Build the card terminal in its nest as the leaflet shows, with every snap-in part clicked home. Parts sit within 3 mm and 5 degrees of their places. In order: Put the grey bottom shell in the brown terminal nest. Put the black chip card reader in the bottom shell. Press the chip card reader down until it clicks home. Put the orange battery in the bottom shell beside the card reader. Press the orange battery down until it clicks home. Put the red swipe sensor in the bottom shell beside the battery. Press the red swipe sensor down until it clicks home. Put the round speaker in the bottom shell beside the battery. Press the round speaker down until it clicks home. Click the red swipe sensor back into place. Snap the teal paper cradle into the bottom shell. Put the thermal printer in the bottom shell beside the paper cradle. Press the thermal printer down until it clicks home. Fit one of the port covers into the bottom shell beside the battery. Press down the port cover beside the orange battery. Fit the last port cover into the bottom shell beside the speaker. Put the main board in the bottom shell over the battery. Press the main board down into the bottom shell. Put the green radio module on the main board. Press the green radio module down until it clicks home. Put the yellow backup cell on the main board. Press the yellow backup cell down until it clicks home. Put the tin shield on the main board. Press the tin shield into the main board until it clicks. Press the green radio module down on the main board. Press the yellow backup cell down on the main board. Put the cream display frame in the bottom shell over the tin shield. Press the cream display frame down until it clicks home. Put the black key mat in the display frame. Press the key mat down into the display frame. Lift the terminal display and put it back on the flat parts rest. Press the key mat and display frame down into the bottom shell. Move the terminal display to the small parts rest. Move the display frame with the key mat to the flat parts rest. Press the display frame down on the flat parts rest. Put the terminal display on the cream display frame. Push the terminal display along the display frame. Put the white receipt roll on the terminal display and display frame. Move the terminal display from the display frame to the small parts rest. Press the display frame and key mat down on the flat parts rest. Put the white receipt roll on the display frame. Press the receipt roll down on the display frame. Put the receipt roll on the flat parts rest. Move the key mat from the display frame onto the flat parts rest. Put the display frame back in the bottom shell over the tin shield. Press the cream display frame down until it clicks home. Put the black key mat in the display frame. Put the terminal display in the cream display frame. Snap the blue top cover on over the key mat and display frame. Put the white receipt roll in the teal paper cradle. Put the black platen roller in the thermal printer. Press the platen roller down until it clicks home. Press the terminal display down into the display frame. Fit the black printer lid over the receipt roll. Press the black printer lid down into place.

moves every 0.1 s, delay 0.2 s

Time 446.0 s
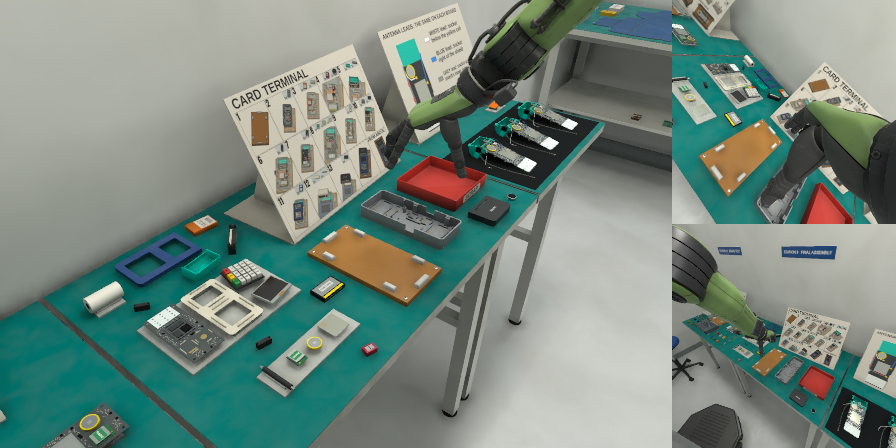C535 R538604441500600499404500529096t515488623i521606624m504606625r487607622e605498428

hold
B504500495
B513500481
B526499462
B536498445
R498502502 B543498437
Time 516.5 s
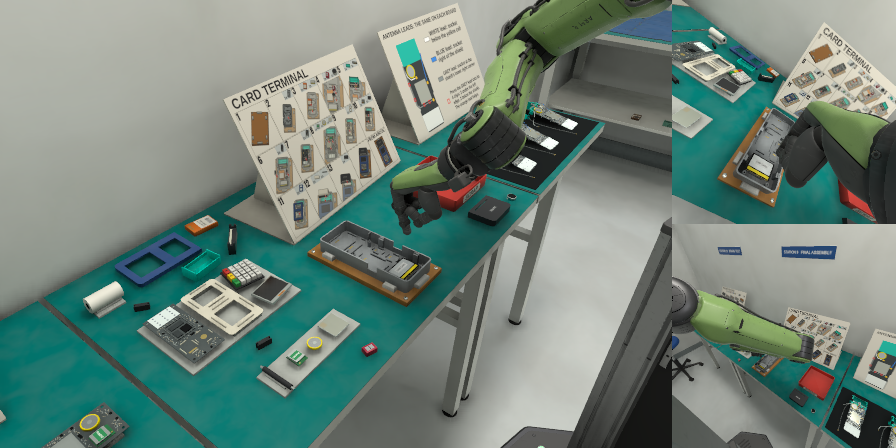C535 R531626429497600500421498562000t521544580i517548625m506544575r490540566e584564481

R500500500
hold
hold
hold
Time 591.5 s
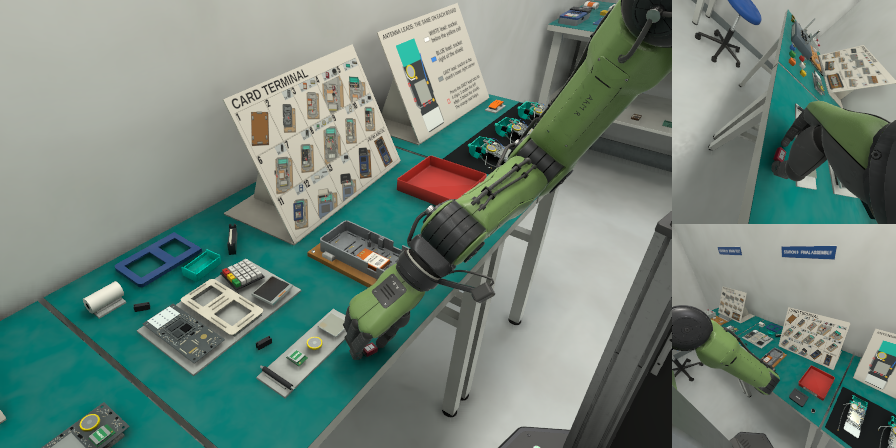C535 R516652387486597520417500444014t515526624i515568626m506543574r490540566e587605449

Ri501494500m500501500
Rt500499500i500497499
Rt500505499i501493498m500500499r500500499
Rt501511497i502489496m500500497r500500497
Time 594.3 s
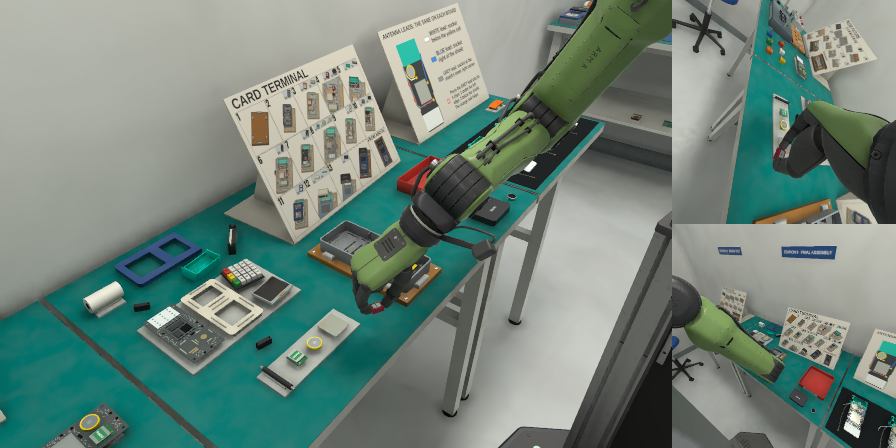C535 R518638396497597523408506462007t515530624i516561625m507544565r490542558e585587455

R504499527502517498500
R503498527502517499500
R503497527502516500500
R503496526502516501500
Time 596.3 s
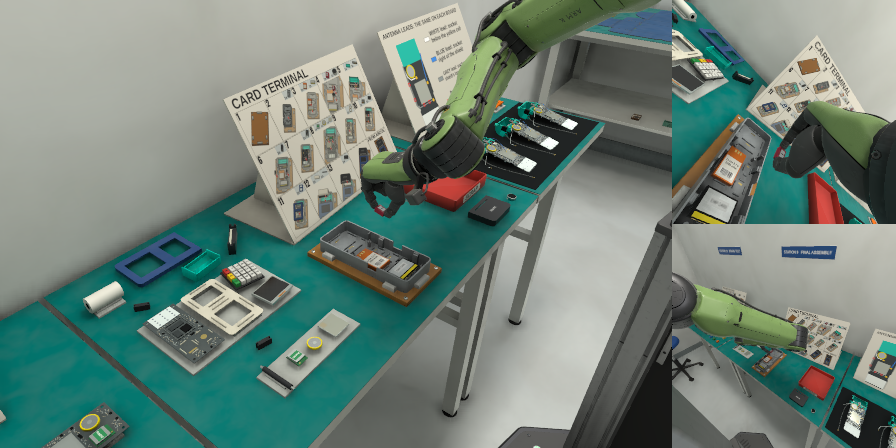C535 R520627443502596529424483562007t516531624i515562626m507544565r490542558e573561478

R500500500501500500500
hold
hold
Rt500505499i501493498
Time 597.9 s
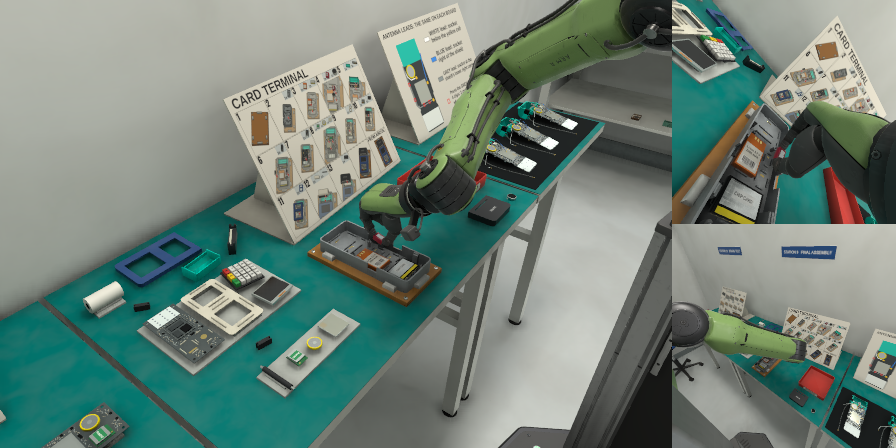C535 R520642444503596529424483563007t515531624i515562626m507544565r490542558e573577478

R500501501500499500500
R500501502500497500500
hold
hold
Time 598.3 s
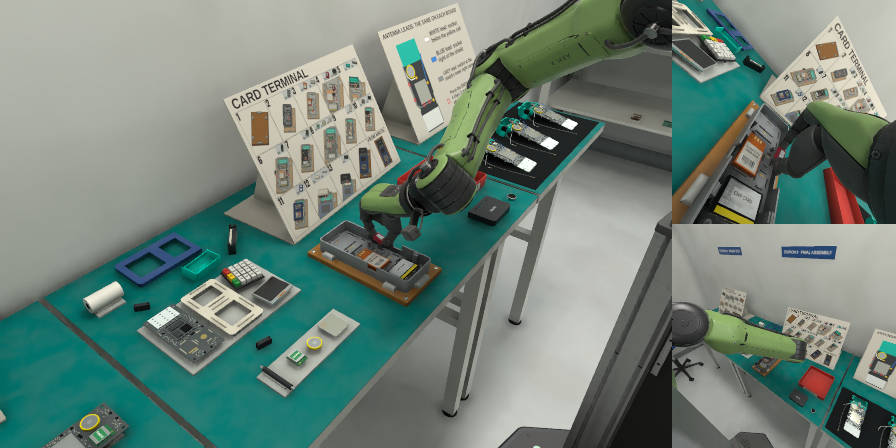C535 R520642444503596529423483562007t515531624i515562626m507544565r490542558e573576478

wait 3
R500501500
R500502500e499503500
R500503500
R500503499e499504501
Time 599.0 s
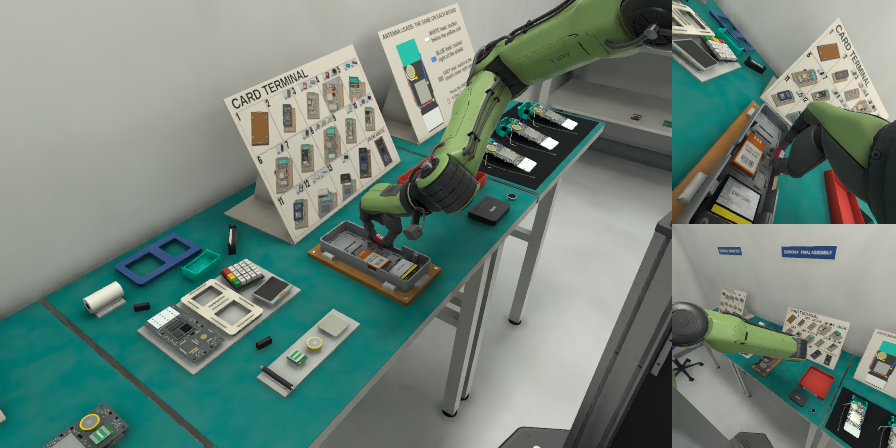C535 R520643444502596529422483561007t515531624i515562626m507544565r490542558e573575478

R500504500
R500505500e500505500
R501505500e500505500
R501504499
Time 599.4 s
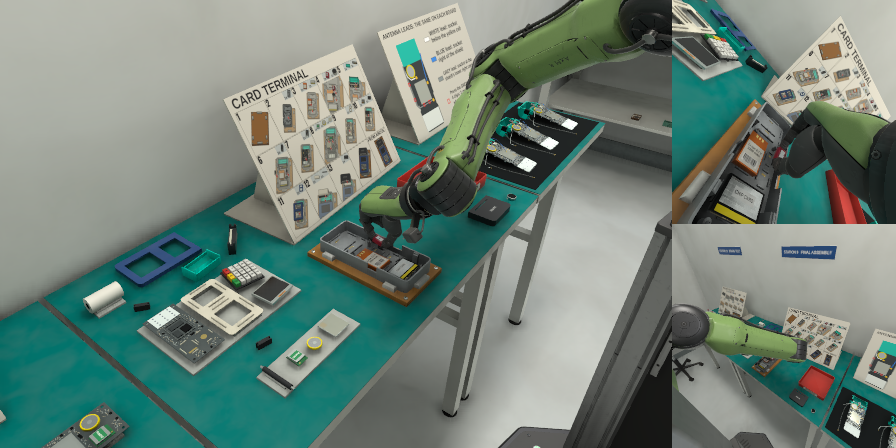C535 R520644444502596529422483561007t515531624i515562626m507544565r490542558e573577478

R500504499e499504500
R500504500
R500503500
R500502500e499502500
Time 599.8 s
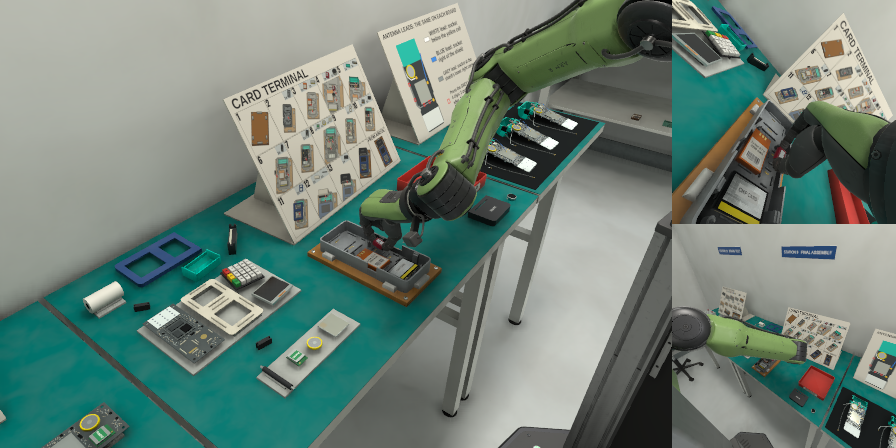C535 R520646444502596529422483561007t515531624i515562626m507544565r490542558e573579478

hold
hold
hold
R500500500500499500500
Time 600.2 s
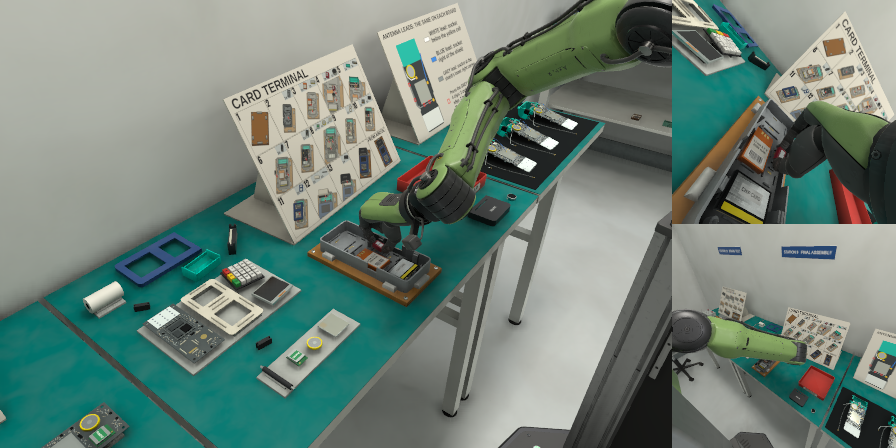C535 R520647444502596529422483561007t515531624i515562626m507544565r490542558e573580478

R499500499500498500500
hold
hold
hold
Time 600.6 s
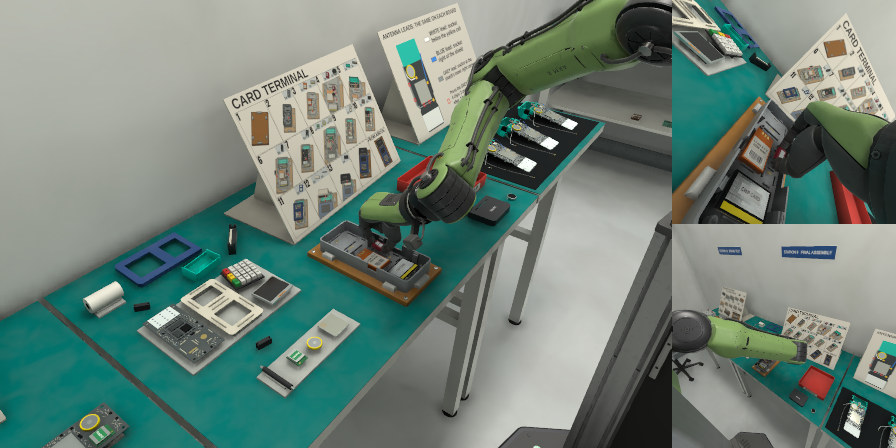C535 R520647444502596529421483559007t515531624i515562626m507544565r490542558e573579479

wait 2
Rt500503499i501497499
Rt501500500i500499500
Rt500498500i500502500
Rt500497500i499503500
hold
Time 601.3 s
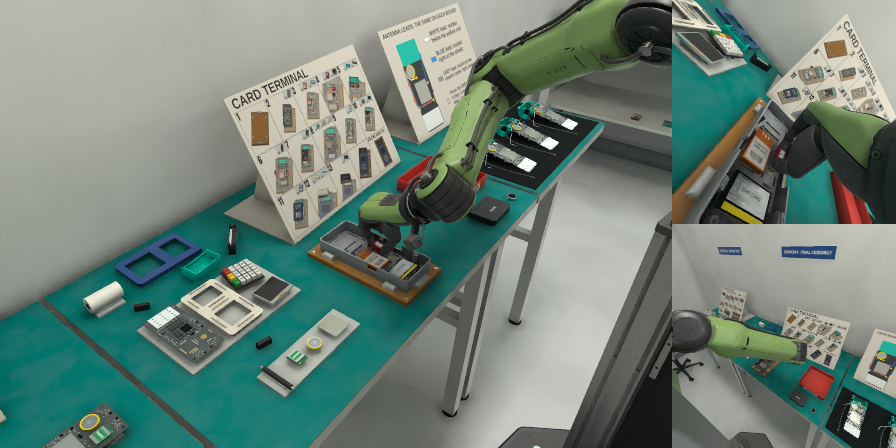C535 R520647444502596529421483559008t516530624i516562626m507544565r490542558e573579479

Rt500499500
Ri500502500
hold
Ri500502500
hold
R501498500i499502500
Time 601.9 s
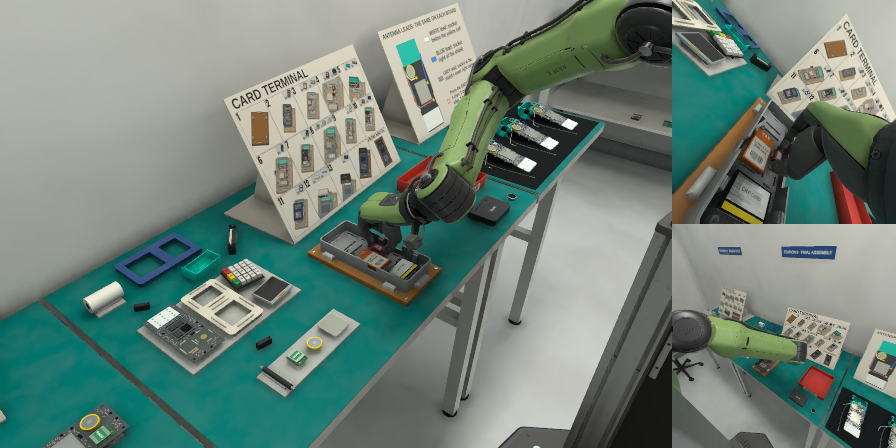C535 R520647444502596529421483559012t516528624i515565625m507544565r490542558e573579479

R501494500501500501500
R501490499502500502500
R501489499m500500502r500499503
R501491499502500501500m500501504r500499505
Rm500500504r500499505
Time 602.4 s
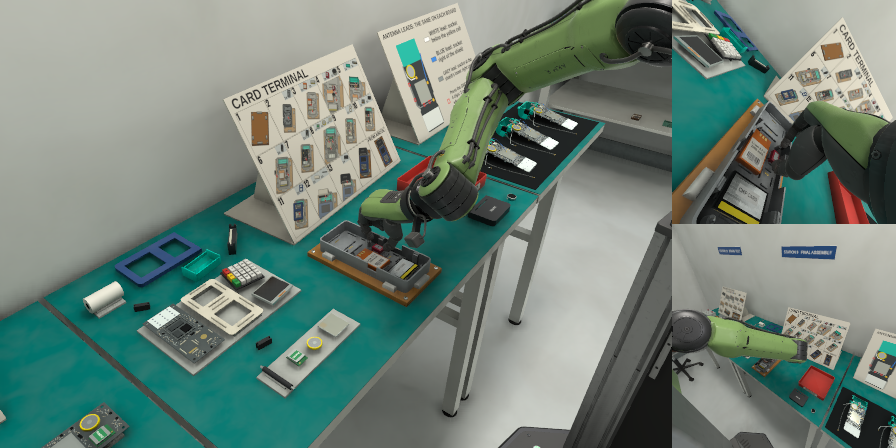C535 R520645444500595530421482559013t515527624i515567625m507544565r490542558e572578479

Ri500499500m499501504r500499504
Rm499500502
R500500500m500500502r500500502
Rt500502500i501497500m500499504
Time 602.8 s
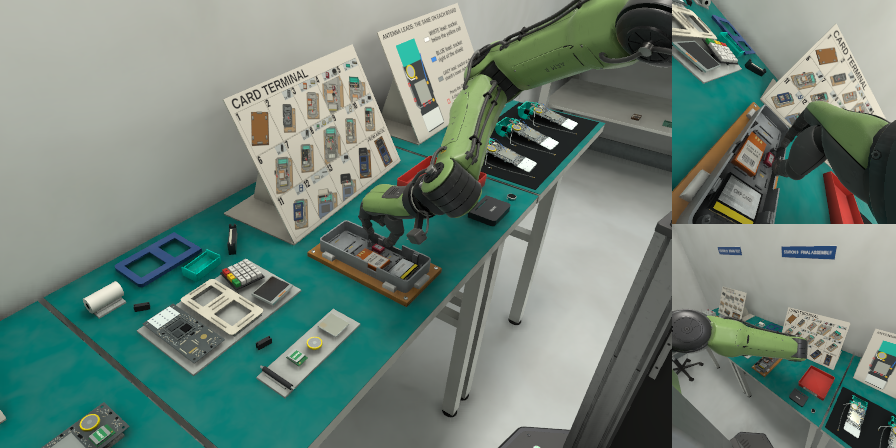C535 R520643444500595532422480559013t515527624i515567625m507544570r490540564e571577479

R499501501t500506499i501493499m500499502r500500499
Rt500501500i500499500m500500502r500500501
R499501501t500504499i500496499m500501500r500500499
R499500501t500501500i500498500m500500501r500500501
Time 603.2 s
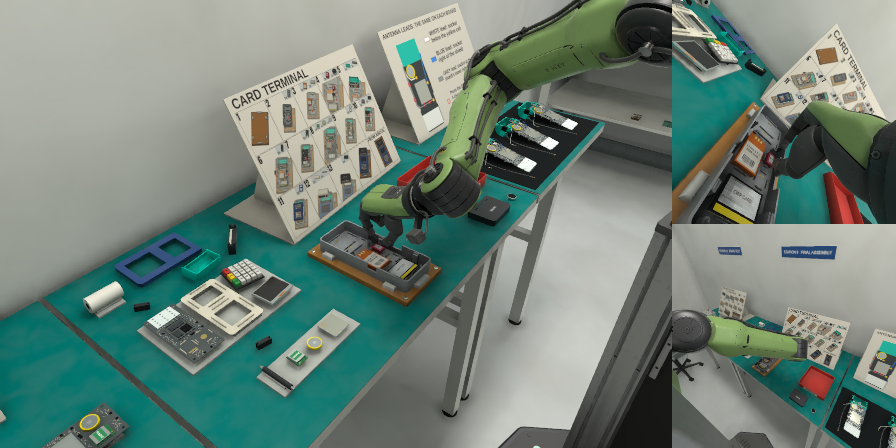C535 R520643444500595532422480559007t516531624i516562625m506543573r490540565e571577479

R499500501t499503500i500496500
R500501501t499502501
R499501502t499503501i500497501
R499501502500500501500t500504500i500496500
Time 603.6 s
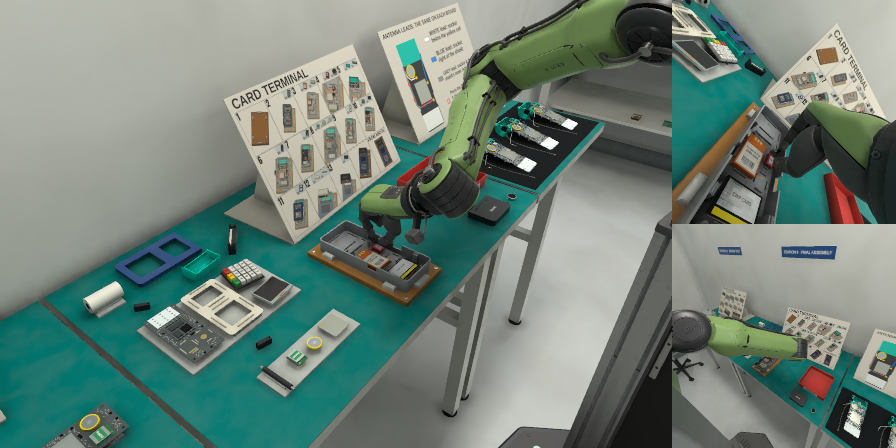C535 R519643444499595532422480559004t515533624i516560625m506543574r490540566e571577479

Rt500505500i500495500
R499502501500500500500t500505500i501494500
R499504500t500505500i501495500
R500505500499500499500t500505500
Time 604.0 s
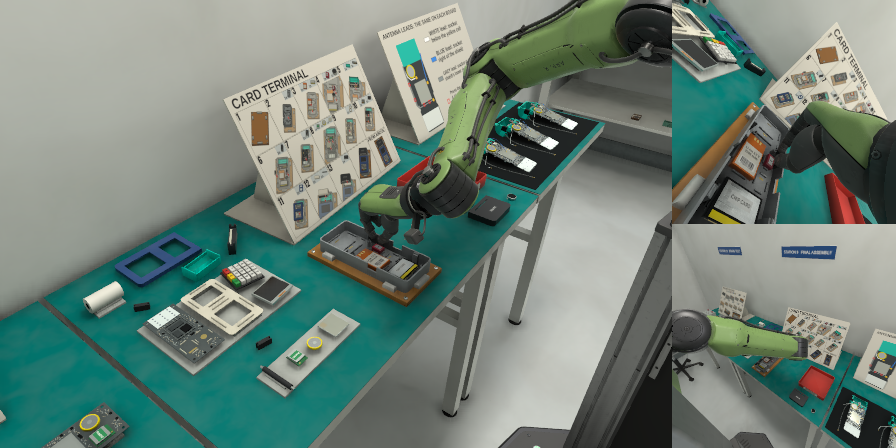C535 R519643445499595532422479559000t515537624i516555626m506543574r490540566e571576480

R501505500t501505498i501494498r500500499
R500505500t501509497i501490497m500500497r500500497
R500504500t501512495i502486495
R500504500499500500500m500500497r500500497
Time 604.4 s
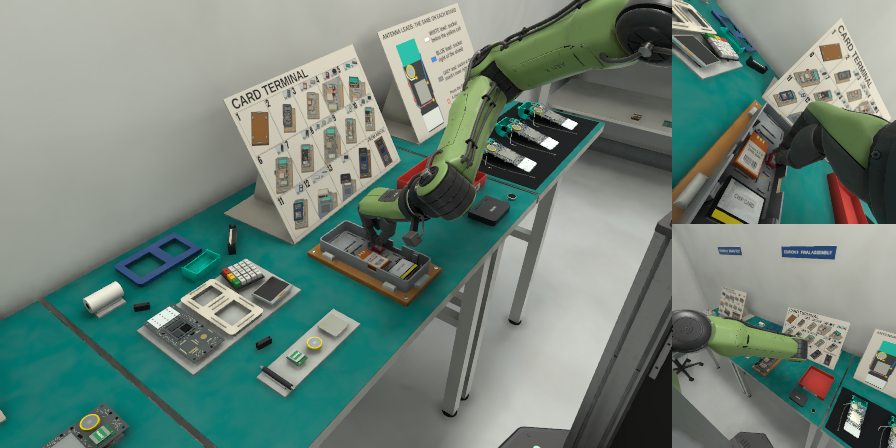C535 R519646445500595531421481559000t515541625i517552626m506543574r490540566e571577480

R500503500m500500497r500500497
R500503500m500500497r500500497
R500504501500500499500m500500497r500500497
Rm500500497r500501497
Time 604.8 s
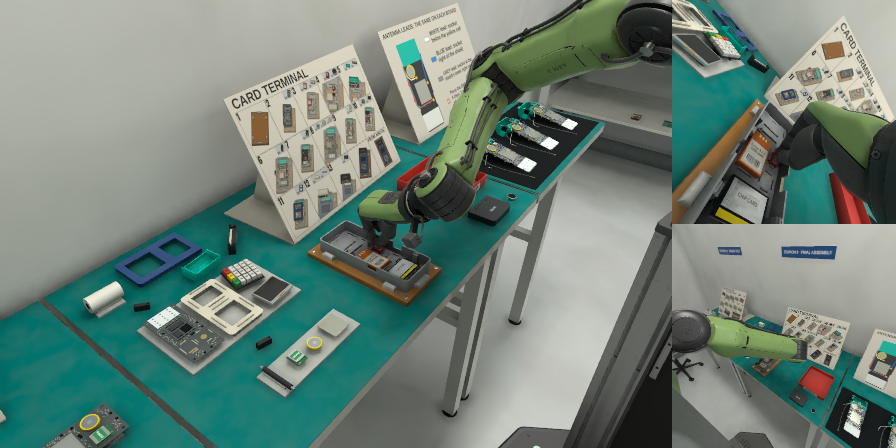C535 R519646445500595530421482559000t513542624i517551625m506543570r490540561e572578479

R500505502m500500497r500501497
Rm500500497
R499506503m500500497r500501498
Rm500501498
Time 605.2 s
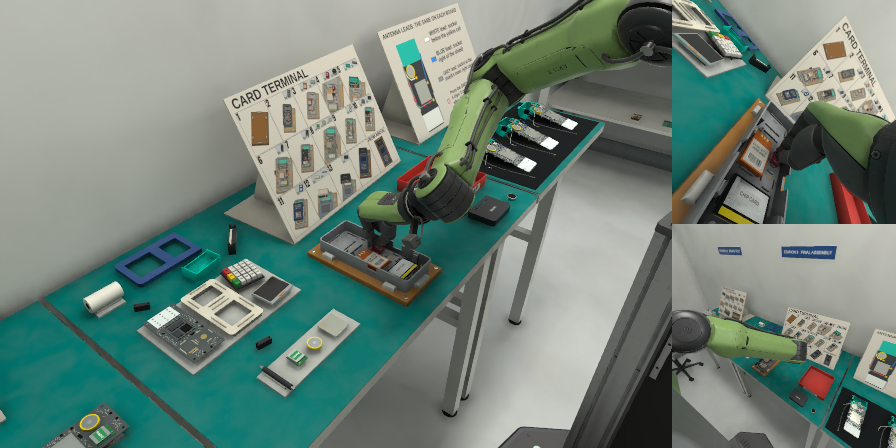C535 R519647444501595530421482559000t512544623i517552626m506543566r490541558e572579479

Rr500501499
Rm500501499r500501499
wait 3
R500503504
R500496504e501490501
R499487504e500482501
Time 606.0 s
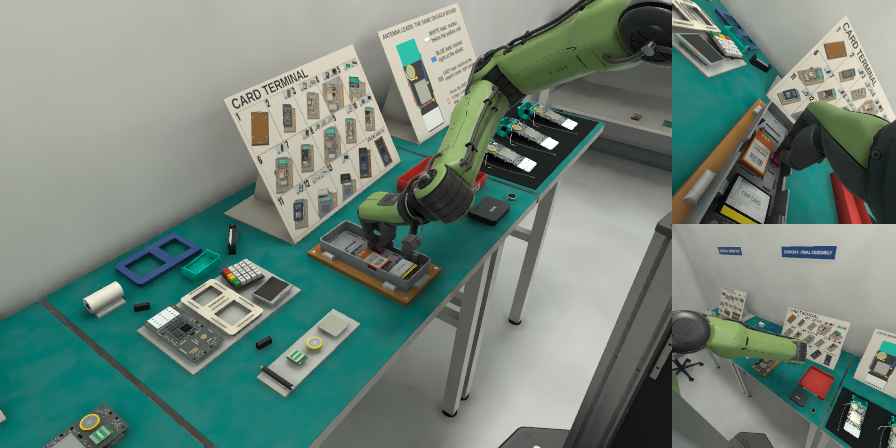C535 R519647444501595530421483559000t511544623i517552626m506545563r490543555e572579479

R499478503e499476501
R501475500e500475501
R501478500t503510497i502490496e501478500
R500487500m500500501r500500501e501485499
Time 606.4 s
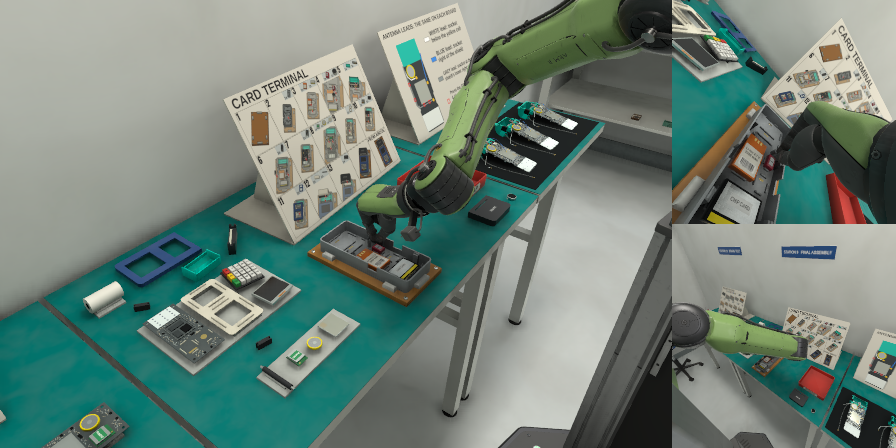C535 R519642445501595530421483559000t513541624i517550625m506545563r490543555e572573479

Rt502506499i501496499m500500502r500499502
Rt502506499i500499500m500499505r500498504
Rt501505499i499500500m500499506r500498506
R500499499500500500500t502511497i501492497
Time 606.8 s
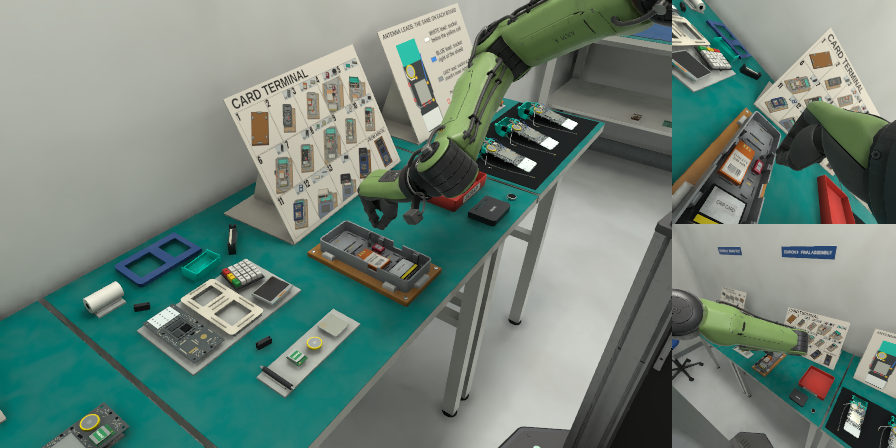C535 R519636445501595530421483559000t514539625i518549625m506545564r490543556e572567479

Rt502513496i502488496m500500499r500501500
Rr500501497
R501500499500498499500t502509497i501491497m500500499r500500499
R503501498500494497500t502504498i500496498m500500504r500499503
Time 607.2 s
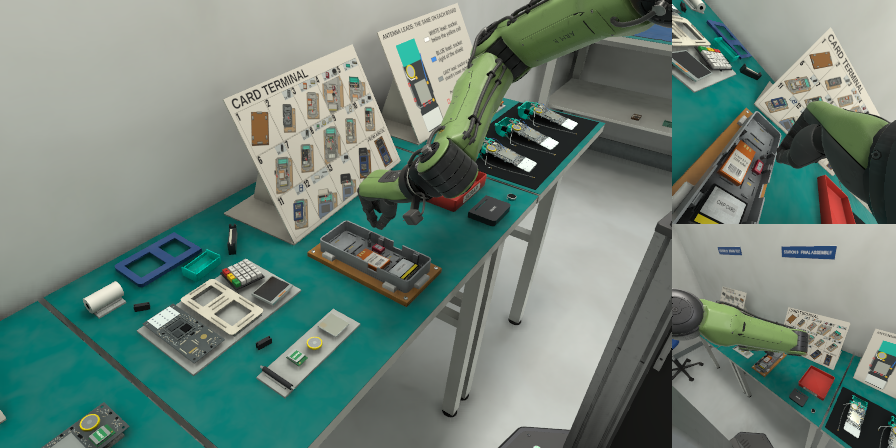C535 R519636445501595530421483559000t514542625i517551626m506544569r490541561e572567479

R505502496500490495500t501492500i498508500m500500506r500499506
R506503494500487494500t502497500i499506501m500500506r500499505
R507503493500485493500t501492500i499509500
R508503493500485493500t501499500i500503500
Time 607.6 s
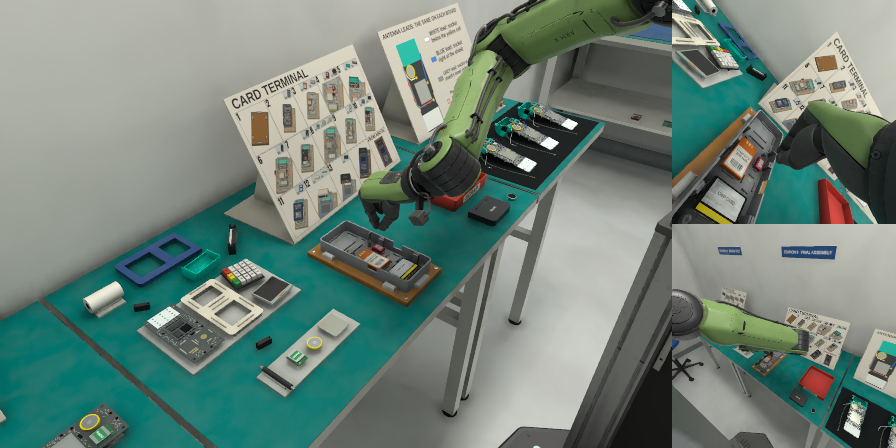C535 R520637444502595530416485553000t514540624i517552626m506544571r490541563e572566480

R509504492500485493500t500491500i499508499
R509504491500485493500t500499500i500502500
R508503492500487494500t500491500i499509500
R506502495500490495500t500491500i499509500
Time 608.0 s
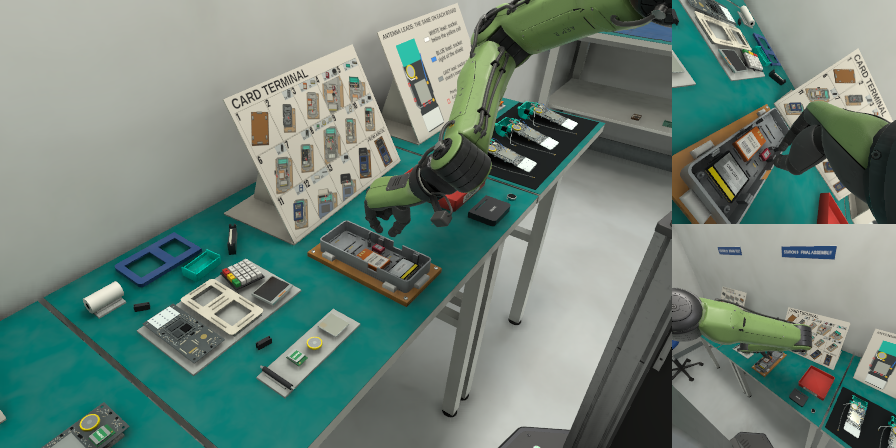C535 R524638442505595532406493534003t515534624i516560626m506544574r490540566e572562482

R504501497
Ri500504500
hold
hold
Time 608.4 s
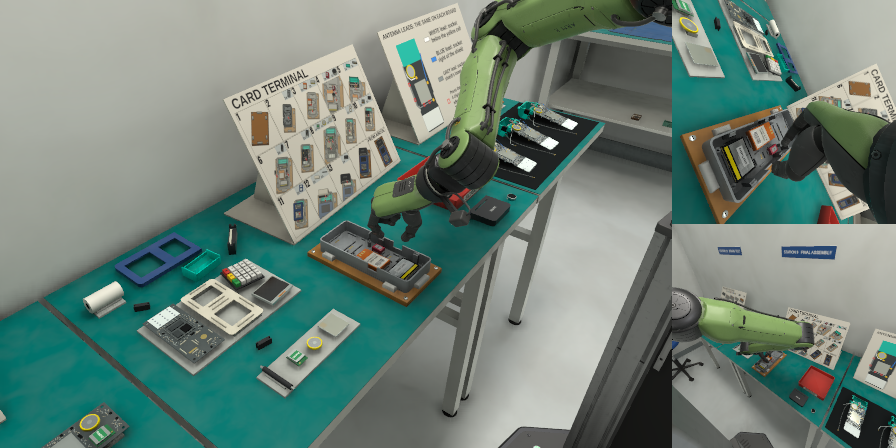C535 R527639440506594533402499519018t515524624i515570626m506544574r490540566e573560483

R500500500
B496500500
B488500500
B477500501
B466500502
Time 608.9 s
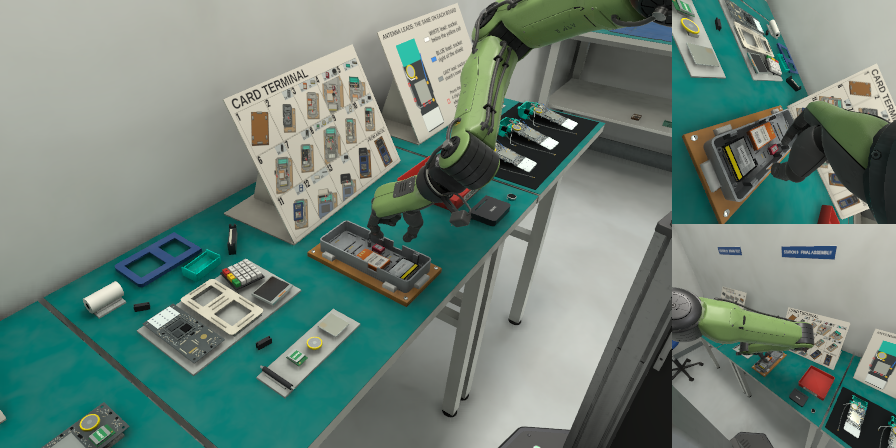C535 R527639440506594533402499520020t515522624i515571626m506544574r490540566e573560484

B456500503
B448500503
B441500503
B436499502
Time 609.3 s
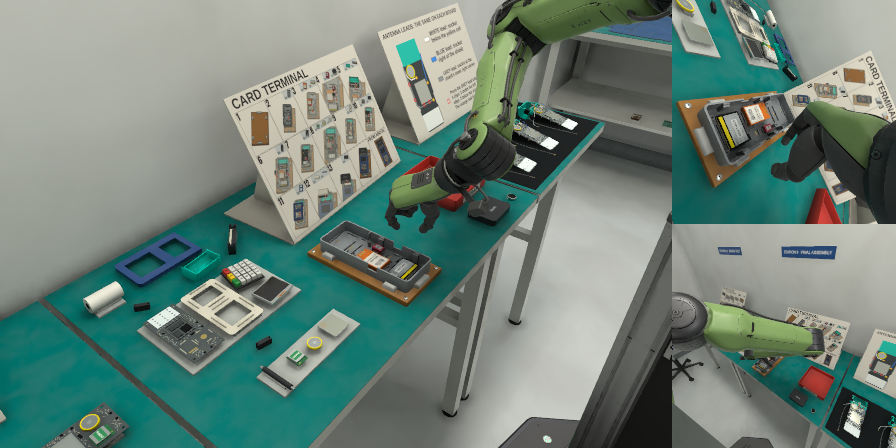C535 R537639448506594533402499520020t515522624i515571626m506544574r490540566e583560492

B432499501
B430500500
B428500499
B430500500
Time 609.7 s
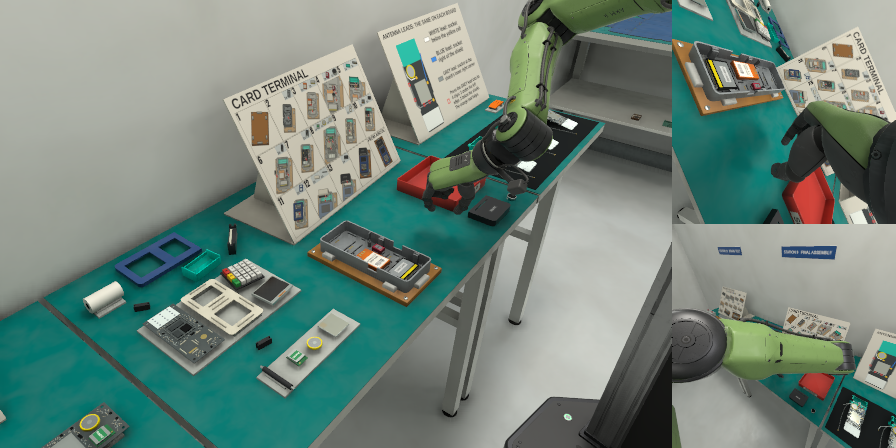C535 R557639465506594533402499519020t515522624i515571626m506544574r490540566e602560509

B433500500
B438500500
R499500499500499499500 B444500500
B453500500
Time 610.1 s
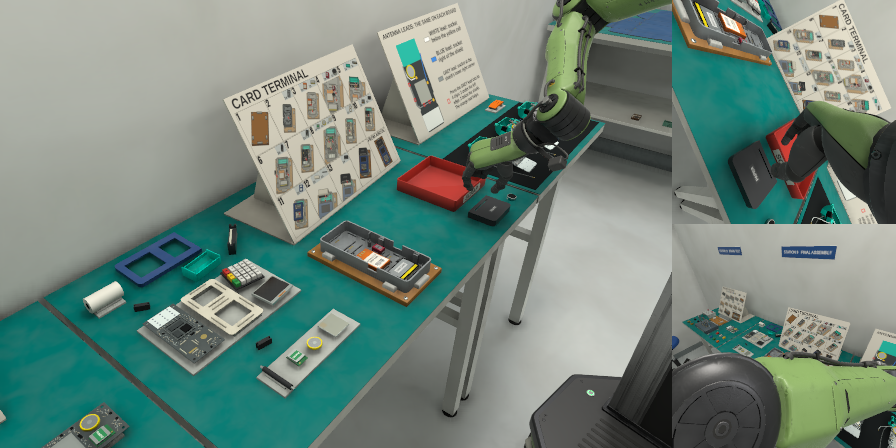C535 R579639484506594533402499520020t515522624i515571626m506544574r490540566e624560528

B461500500
B471500500
B482500500
B492500500
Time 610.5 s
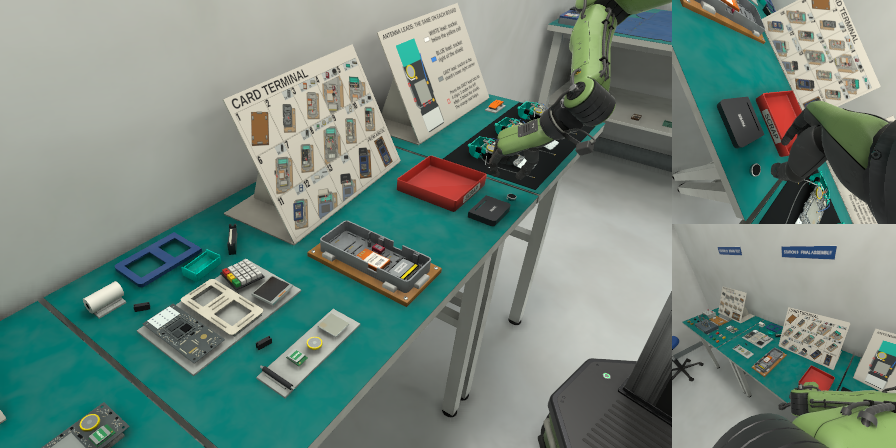C535 R595639497506594533402499519020t515522624i515571626m506544574r490540566e640560541

hold
hold
hold
hold
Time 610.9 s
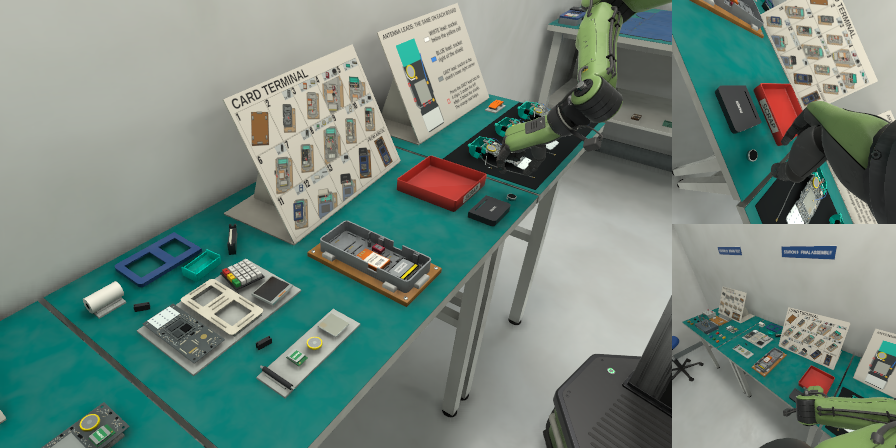C535 R598639500506594533402499518020t515522624i515571626m506544574r490540566e643560544

R501500498t500501500i500499500 B500500500
R500501495t500502500i500498500
R500501493499500499500
R501500493
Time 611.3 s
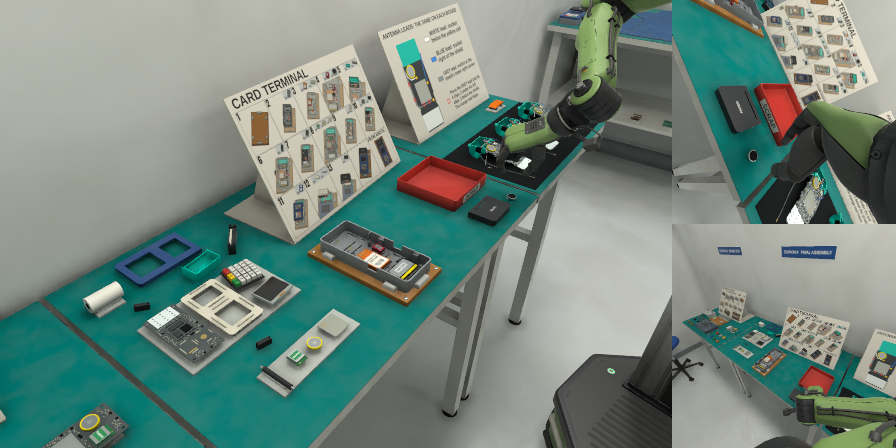C535 R598639500506594533402500519020t515523624i515571626m506544574r490540566e644560544

R501500495
hold
hold
hold
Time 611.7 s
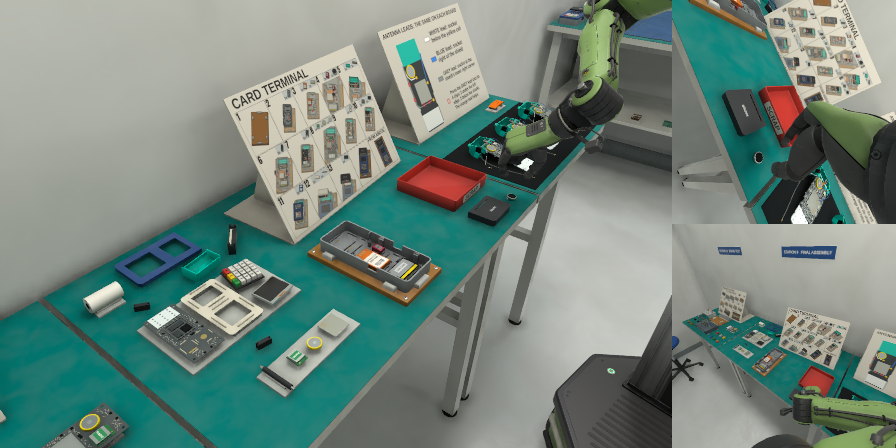C535 R598639497507594532402501518017t515524624i515570626m506544574r490540566e645564543

R500502500
R500509500e500510500
R500517500e500519500
R501523500e501524500
R500523499e501524500
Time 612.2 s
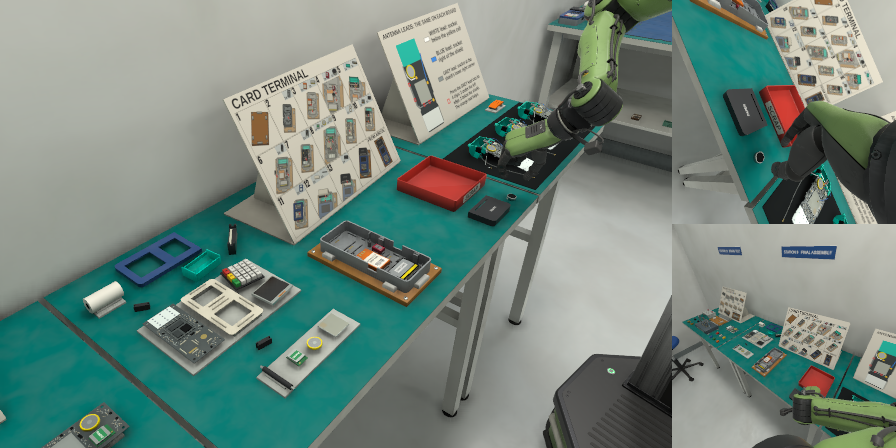C535 R598641497507594532402501518017t515524624i515570626m506544574r490540566e646565543

R500519499e500520500
R501511499
R501503500
hold
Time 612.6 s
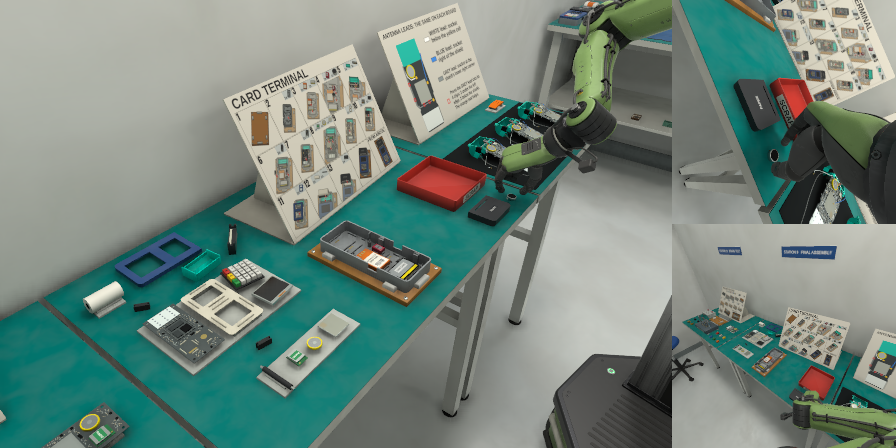C535 R598650497507594532402501519017t515524624i515570626m506544574r490540566e645575543

hold
hold
hold
R500501500
R500502500e500503500
